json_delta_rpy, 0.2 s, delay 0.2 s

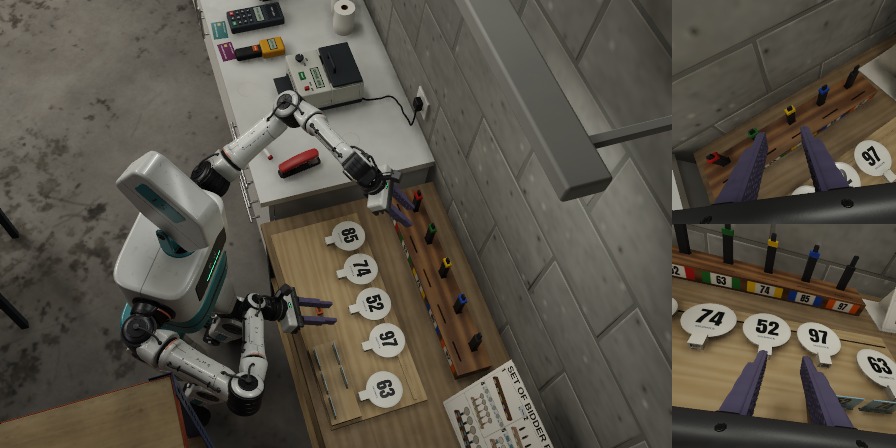R 469 45 102, 77 37 -52, 49 -86 10, 44. L 618 292 358, 61 8 -79, 13 -99 0, 44. Base. Camera 621 -706 2058, -10 47 -88, 96 27 4

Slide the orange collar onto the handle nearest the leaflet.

{"right": {"position": {"x": -18.3, "y": 4.6, "z": -12.4}, "rotation": {"roll": 0.8, "pitch": 1.9, "yaw": 1.1}}}
